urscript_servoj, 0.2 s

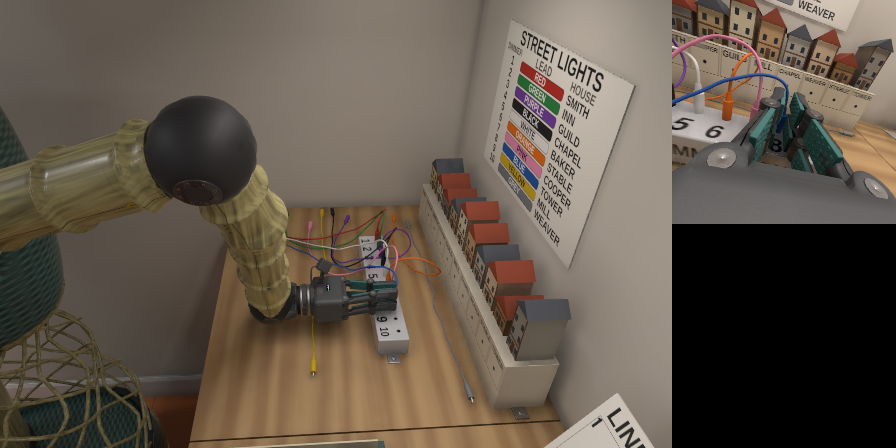R joints 118 27 17 119 -1 91 152, 814 -295 71, 97 -25 1, -25 -97 0, 10. Torso joints 557. Base. Camera 483 -939 718, 27 79 -55, 95 -32 1
servoj([2.0592, 0.4648, 0.3032, 2.0750, -0.0260, 1.5814, 2.6611])
rq_move(233)
set_torso([0.557])
set_base([0.000, 0.000, 0.0000])

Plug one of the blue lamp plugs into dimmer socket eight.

servoj([2.0647, 0.4683, 0.3042, 2.0803, -0.0179, 1.5647, 2.6581])
rq_move(255)
set_base([0.000, 0.000, 0.0003])
